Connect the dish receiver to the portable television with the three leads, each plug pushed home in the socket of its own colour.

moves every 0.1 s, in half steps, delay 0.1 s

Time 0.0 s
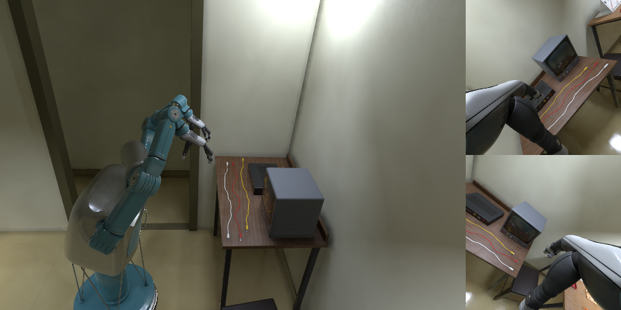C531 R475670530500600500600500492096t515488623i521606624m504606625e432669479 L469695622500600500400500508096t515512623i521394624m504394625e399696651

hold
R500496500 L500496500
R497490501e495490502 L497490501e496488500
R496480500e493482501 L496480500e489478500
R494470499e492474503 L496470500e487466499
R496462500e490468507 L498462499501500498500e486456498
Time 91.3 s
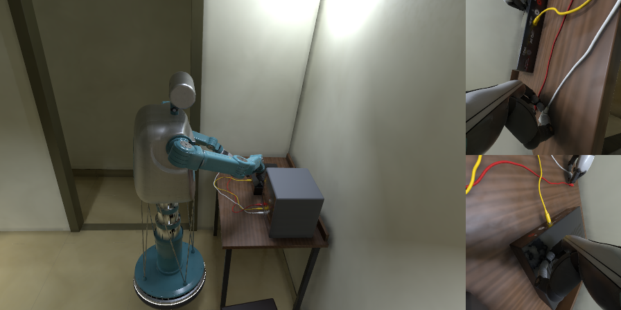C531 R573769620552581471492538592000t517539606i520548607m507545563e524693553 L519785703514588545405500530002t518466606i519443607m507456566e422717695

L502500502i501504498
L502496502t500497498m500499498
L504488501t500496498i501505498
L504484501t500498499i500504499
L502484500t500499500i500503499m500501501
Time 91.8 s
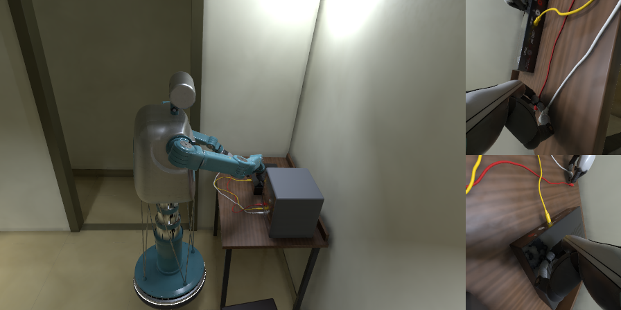C531 R573769620552581471492538592000t517539606i520548607m507545563e524693553 L519784703514588545405500530002t518466606i519443607m507455563e422717695

L502486502m500501502
L502492502m500501503
hold
hold
hold
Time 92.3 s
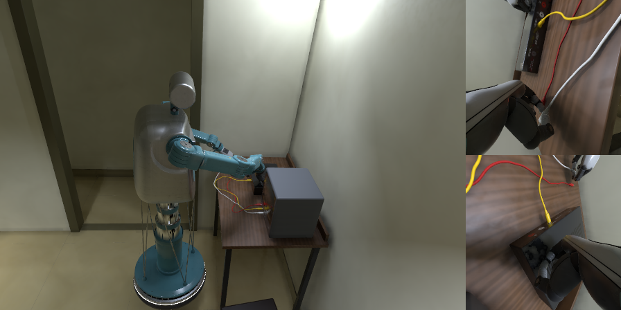C531 R573769620552581471492538592000t517539606i520548607m507545563e524693553 L519780703514588545404500530001t518466606i519443608m507456566e422715696

L505496495500502500500t500496498i501505498
L506488487502506498500t500494497i501507496m500500499
L513478468509514497500m500499498
L518474450512522498500t501493497
L525472433516528499500m500499498
L529472424519532497500
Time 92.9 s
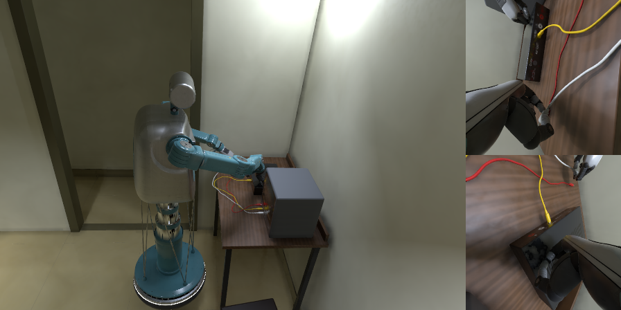C531 R573769620552581471492538592000t517539606i520548607m507545563e524693553 L521777698519586547407500536001t517466606i519444607m507455565e422715696

L530470420519534497500
L529470422519536497500
L529470422519536497500
L529474424516534499500
L529482426514534500500
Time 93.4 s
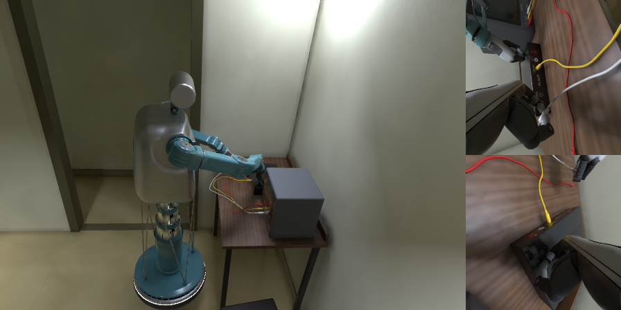C531 R573769620552581471492538592000t517539606i520548607m507545563e524693553 L529767676538575553424493565001t518466606i519444607m507455563e428718695

L527490425511534506500
L526504429506536511500
L525514433503536517500t500492496i501508496
L525520433501534518500
L523520433501534518500t501491495i502509495
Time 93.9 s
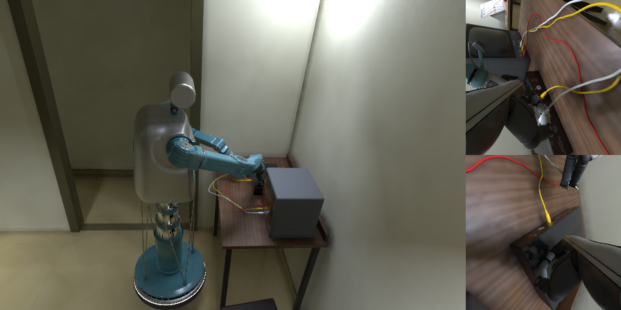C531 R573769620552581471492538592000t517539606i520548607m507545563e524693553 L536766656550574546449482584001t518466606i519444607m507455563e441718693

L523520433501536520500t501489495i502511494
L525520435501534520500t501488494i502512493
L526522443501530520500t501486493i503513492
L526526454500524522500t502485491i502514490
L529530472498516526500
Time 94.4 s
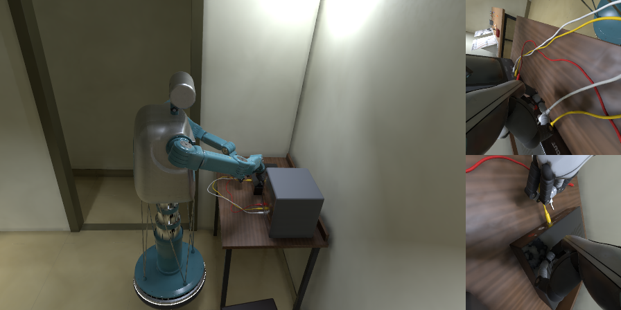C531 R573769620552581471492538592000t517539606i520548607m507545563e524693553 L541771640548581534478474594001t517465607i521445608m507455563e459716687

L530532489498508526500
L523524498497502520500
L514516498498500512500
L508508501499498506500t502486492i503513491m500500499
Lt501490495i502509494
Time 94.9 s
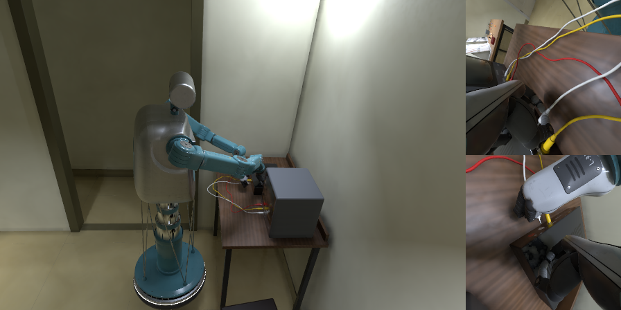C531 R573769620552581471492538592000t517539606i520548607m507545563e524693553 L547778634534590528493473596001t517466607i519445608m507455563e471714678

Lt501493496i502507495
hold
hold
L506504501499502504500i500507496
L510506502501504506500
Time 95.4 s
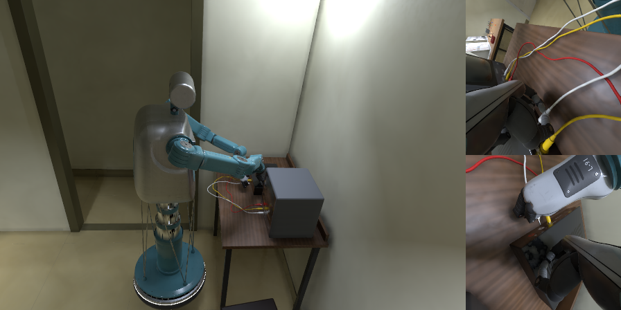C531 R573769620552581471492538592000t517539606i520548607m507545563e524693553 L547778634533590528492473596001t518466607i520445608m507455562e472714678

L514506500501504506500
L514504502
L514500502
L512498502
L512498502
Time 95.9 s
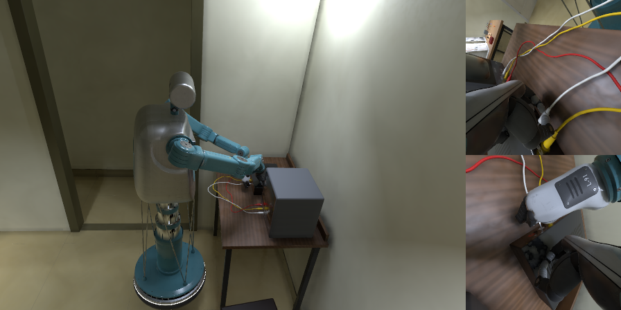C531 R573769620552581471492538592000t517539606i520548607m507545563e524693553 L549779634530591528495472596002t518466607i519444608m507455562e475713675

L512498502
Lt500492496
Lt500490495i502509494
Lt500489494i502510493
Lt501487493i503512492
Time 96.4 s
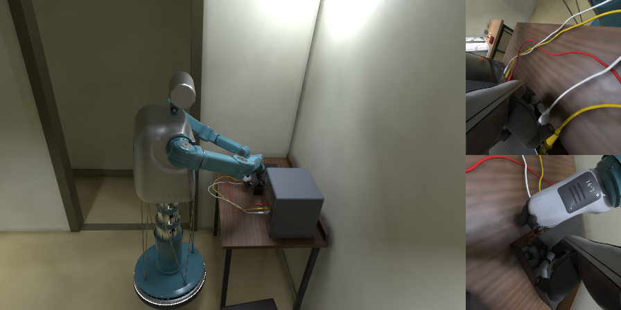C531 R573769620552581471492538592000t517539606i520548607m507545563e524693553 L551779634530591528495472596002t518466607i519444608m507455562e476713674

Lt501486492i503513491
Lt501485491i503514490
hold
Lt501485492
Lt500488494i502512492
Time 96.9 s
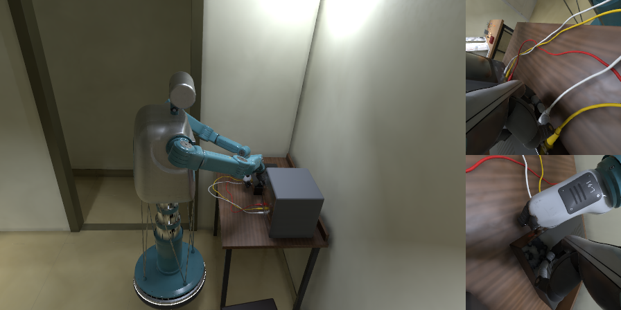C531 R573769620552581471492538592000t517539606i520548607m507545563e524693553 L551779634531591528495472596001t518466606i519445608m507455562e476713674

Lt500492497i501508495
Lt500494497i501507495
L506502503500498500500
L512502504500494498500t500492496i501509494
L515500505t500493497i501508495
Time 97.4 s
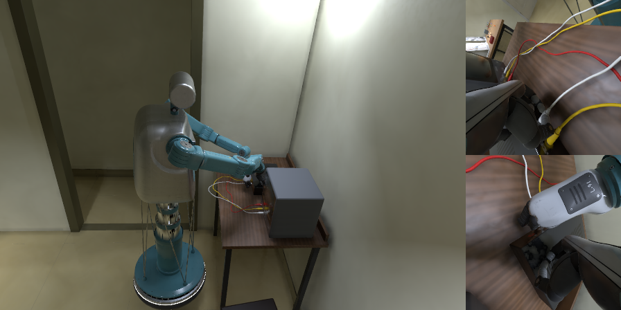C531 R573769620552581471492538592000t517539606i520548607m507545563e524693553 L551779635530591528495472596001t518466606i519444608m507455562e476713674

L519500505t500491496i502509494
L523500506t500490495i502511493
L523500508t500488494i503512492
L519500507t500487493i501513492
L517500507t500486493i499514491
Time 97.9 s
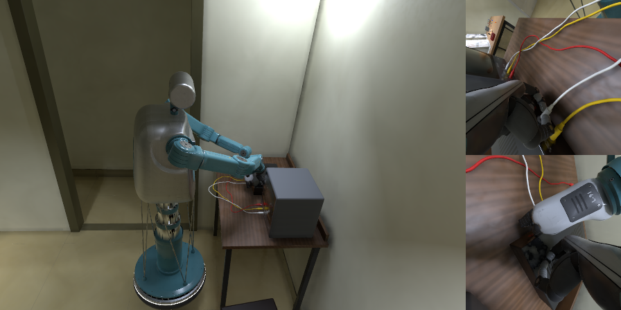C531 R573769620552581471492538592000t517539606i520548607m507545563e524693553 L554779635530591529493472596001t519465606i522445607m507455562e478712673

L517498509i503515490
hold
hold
L509498506
L504500503
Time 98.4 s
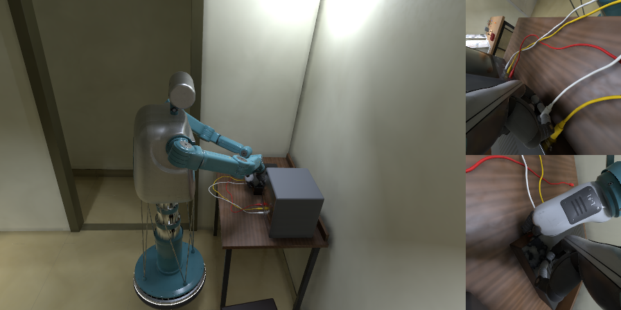C531 R573769620552581471492538592000t517539606i520548607m507545563e524693553 L554779635530591529494472596001t519465606i519444608m506455562e479712672

L498500502
L494500499
hold
hold
hold
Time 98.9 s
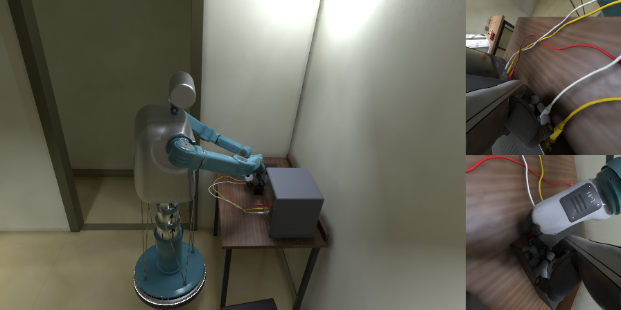C531 R573769620551581471492538592000t517539606i520548607m507545563e525693553 L554779635531591529493472596001t517465606i518444609m507455562e478712673

R499520492496500499500
hold
hold
L498502500t501493497i502509495
Lt500499500i500500501
Lt500501500i500499500
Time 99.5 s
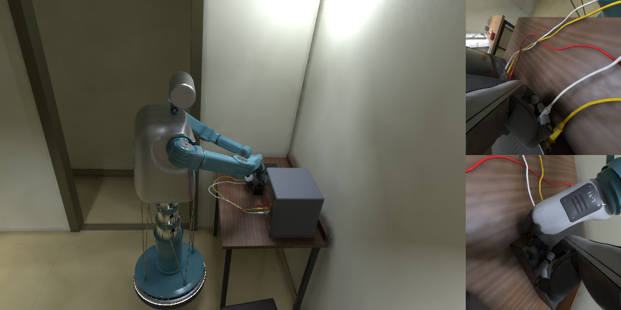C531 R573769620552581471492538592000t517539606i520548607m507545563e525693552 L554779635531591529492472596000t517465606i518444608m507455562e478712673

Lt500502500i499498500
Lt500503500i499498499
Lt500503501i499497499
Lt500507501i499492499m500501504
Lt500505500m500502507
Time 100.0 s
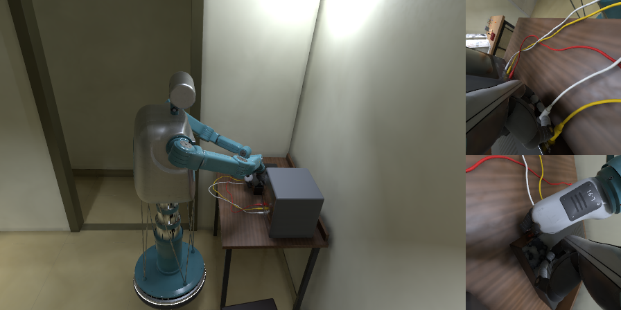C531 R573769620552581471492538592000t517539606i520548607m507545563e525693552 L553779635531591529493472596005t517468607i518441609m507455562e477712673

Lt500502499m500501508
Li500499500m500500506
L500504500m500500505
L494506499
L494506501
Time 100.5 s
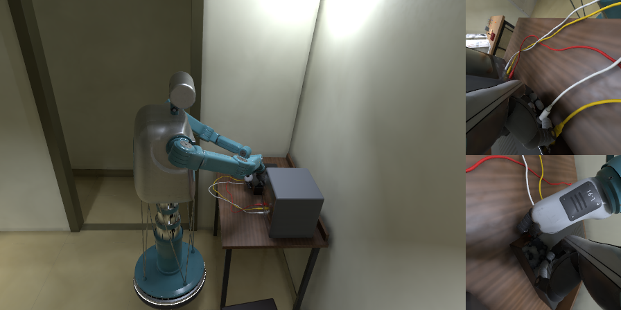C531 R573769620552581471492538592000t517539606i520548607m507545563e525693552 L553779635531591529493472596012t517472606i517434608m507457572e477713673

hold
hold
hold
Lt501495500i501505500m500500501
hold
Lt500496500i500505500
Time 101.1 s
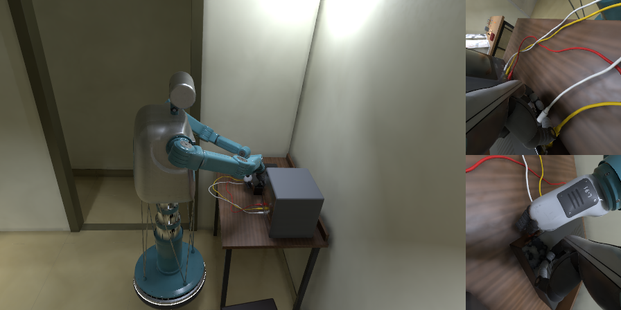C531 R573769620552581471492538592000t517539606i520548607m507545563e525693552 L552780635531591529493472596010t517471606i518435608m507457574e476713674

Li500505500
Lt500499500i501505500
Lt500503500i501505500
Li501505500
Lt500498499i500503498m500500499
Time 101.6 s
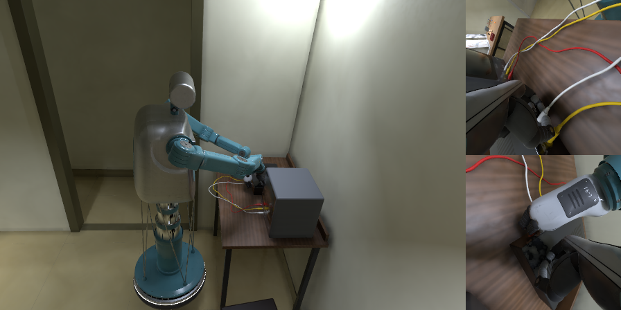C531 R573769620552581471492538592000t517539606i520548607m507545563e525693552 L552779635531591529493472596003t518469607i519443609m507457574e476713674

Lt501490496i501507495m500500497
Lt501485493i502511492
Lt502486493i503512492m500500497
Lt502486493i503513492m500500497
Li503514492m500500497
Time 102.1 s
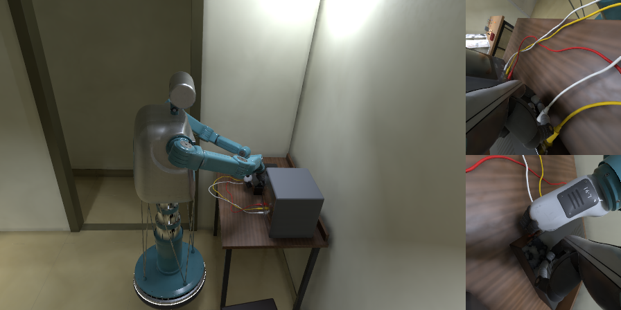C531 R573769620552581471492538592000t517539606i520548607m507545563e525693552 L552780635531591529493472596000t518465605i519445607m507457571e477713674

Lm500500497
Lm500500497
hold
Li503514491m500500497
hold
